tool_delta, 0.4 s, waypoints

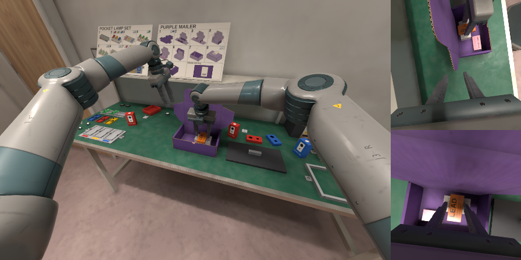R 41 432 576, 7 97 25, 95 0 -30, 53. L -144 292 691, 21 97 11, -30 17 -94, 48. Base. Camera 492, 0 57 82, 100 0 0

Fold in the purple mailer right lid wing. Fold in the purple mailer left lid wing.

R516521400502502478500 L500501499500500500500 B500500500
